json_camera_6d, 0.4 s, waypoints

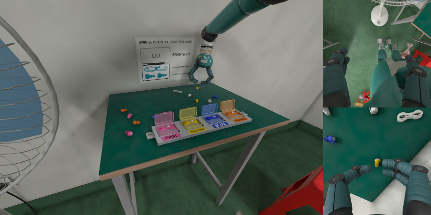R 202 -131 636, -8 89 44, -82 -31 48, 20, tips 0 -19 129, 12 18 131, -12 18 131. L -227 -7 -124, 0 86 51, 70 -37 61, 126, tips 0 75 145, 12 -74 147, -12 -74 147. Base. Head -45 31. Camera 247, 0 -86 -51
{"right": {"position": [0.202, -0.131, 0.636], "rotation": [-0.564, 0.324, -0.759, -0.822, -0.310, 0.478], "gripper": 0.020, "thumb": [0.000, -0.019, 0.129], "index": [0.012, 0.018, 0.131], "middle": [-0.012, 0.018, 0.131]}, "left": {"position": [-0.227, -0.007, -0.124], "rotation": [-0.710, -0.358, 0.606, 0.704, -0.365, 0.609], "gripper": 0.126, "thumb": [0.000, 0.075, 0.145], "index": [0.012, -0.074, 0.147], "middle": [-0.012, -0.074, 0.147]}, "base": [0.000, 0.000, 0.000], "head": [-0.786, 0.540]}

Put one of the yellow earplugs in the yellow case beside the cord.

{"right": {"position": [0.202, -0.127, 0.637], "rotation": [-0.628, 0.283, -0.725, -0.773, -0.341, 0.536], "gripper": 0.020, "thumb": [0.000, -0.019, 0.129], "index": [0.012, 0.018, 0.131], "middle": [-0.012, 0.019, 0.131]}, "left": {"position": [-0.227, -0.007, -0.124], "rotation": [-0.708, -0.364, 0.605, 0.706, -0.365, 0.607], "gripper": 0.126, "thumb": [0.000, 0.075, 0.145], "index": [0.012, -0.074, 0.147], "middle": [-0.012, -0.074, 0.147]}, "base": [0.000, 0.000, 0.000], "head": [-0.780, 0.538]}
